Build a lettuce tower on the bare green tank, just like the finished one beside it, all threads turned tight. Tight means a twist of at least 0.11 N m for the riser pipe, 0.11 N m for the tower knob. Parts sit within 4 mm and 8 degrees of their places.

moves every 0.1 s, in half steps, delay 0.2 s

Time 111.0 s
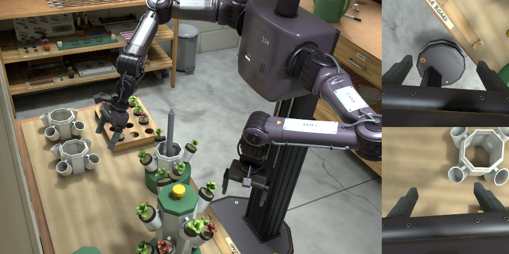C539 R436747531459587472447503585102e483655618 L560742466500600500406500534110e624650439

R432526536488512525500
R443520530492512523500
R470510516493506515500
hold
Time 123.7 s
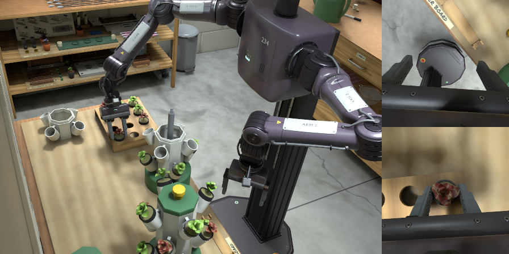C539 R449771566520588457409500458045e486660630 L560742466500600500406500534110e624650439

hold
R501494502
R501486502
R501472502
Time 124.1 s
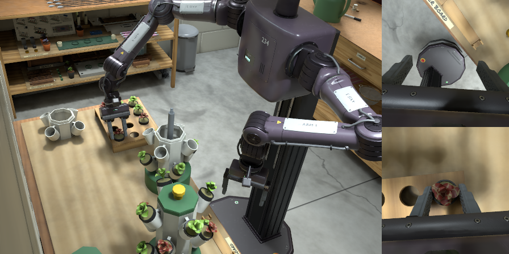C539 R449771566520588457409501458045e486659630 L560742466500600500406500534110e624650439

R504458502
R504436502
R506414501
R515404497501498502500
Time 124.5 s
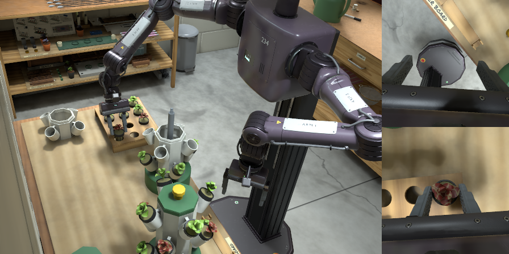C539 R449762566520588457409500458045e486654634 L560742466500600500406500534110e624650439

R531406493503496505500e512458538
R554416489505492507500
R572426484507490510500
R579434481508490511500
